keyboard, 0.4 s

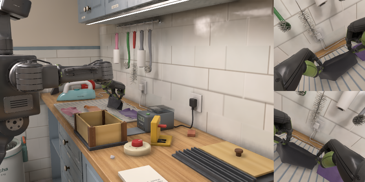R -108 313 1581, 10 94 32, 88 -23 42, 0, tips 15 41 123, 16 56 124, 7 45 63, -10 43 57, -21 42 52. L -171 312 1705, 29 95 -12, -88 22 -42, 0, tips 17 -42 122, 17 -56 124, 7 -45 63, -11 -43 56, -22 -42 51. Base. Camera 406, 0 17 99, 100 1 0

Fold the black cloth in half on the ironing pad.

R> a22 f22 s11 L> a22 f22 s11 j1
